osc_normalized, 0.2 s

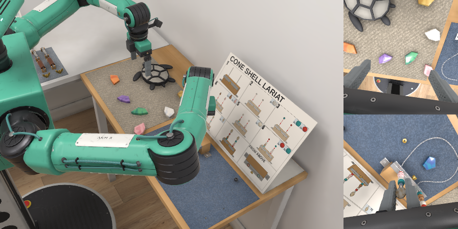R 589 -214 132, 0 -1 -100, -92 40 0, 17. L 515 110 198, 1 0 -100, 10 -100 0, 110. Base. Camera 148 -953 1025, 30 65 -70, 91 -42 1

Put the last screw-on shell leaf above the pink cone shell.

[-0.003, 0.000, 0.000, 0.003, -0.006, -0.653, 1.00, 0.000, 0.000, 0.000, 0.000, 0.000, 0.000, -1.00, 0.000, 0.000, 0.000]
